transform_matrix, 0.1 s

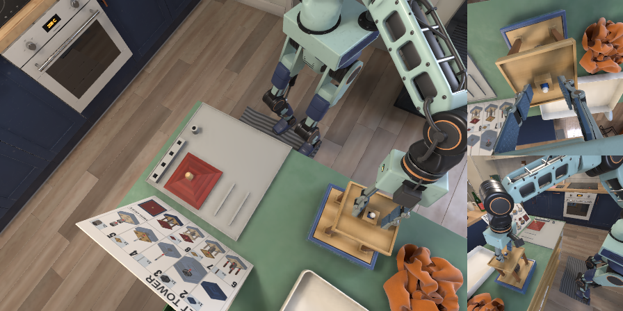R 435 558 240, 31 14 -94, -43 90 0, 54. Base. Camera 679 473 879, -13 -35 -93, -78 62 -13
matrix: -0.851 -0.427 0.306 0.435 -0.402 0.904 0.144 0.558 -0.338 0.000 -0.941 0.240; gripper: 0.054
base: 0.000 0.000 0.000

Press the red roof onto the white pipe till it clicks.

matrix: -0.851 -0.427 0.306 0.431 -0.402 0.904 0.144 0.554 -0.338 0.000 -0.941 0.254
